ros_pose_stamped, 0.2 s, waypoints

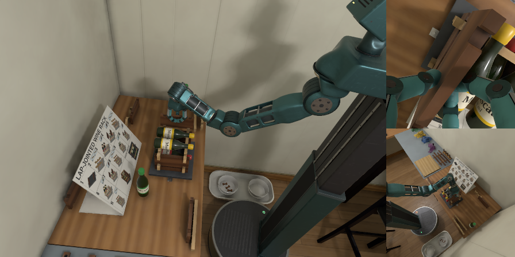R 600 -85 219, 0 -3 -100, -22 97 -3, 6, tips 0 -21 152, 6 3 148, -5 3 150. Base. Camera 359 739 1026, 13 -70 -71, -96 -28 10
pose: {position: {x: 0.5996, y: -0.0846, z: 0.2189}, orientation: {x: 0.113, y: -0.994, z: 0.013, w: 0.001}}
gripper: {position: 0.0060}
thumb: {thumb_x: 0.0000, thumb_y: -0.0207, thumb_z: 0.1521}
index: {index_x: 0.0060, index_y: 0.0035, index_z: 0.1485}
middle: {middle_x: -0.0055, middle_y: 0.0032, middle_z: 0.1497}
base: {forward: 0.0000, left: 0.0000, turn_left: 0.000}

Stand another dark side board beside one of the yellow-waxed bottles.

pose: {position: {x: 0.6008, y: -0.0849, z: 0.2138}, orientation: {x: 0.113, y: -0.994, z: 0.004, w: -0.001}}
gripper: {position: 0.0216}
thumb: {thumb_x: 0.0000, thumb_y: 0.0172, thumb_z: 0.1262}
index: {index_x: -0.0090, index_y: -0.0175, index_z: 0.1320}
middle: {middle_x: 0.0135, middle_y: -0.0218, middle_z: 0.1277}
base: {forward: 0.0002, left: 0.0000, turn_left: 0.000}
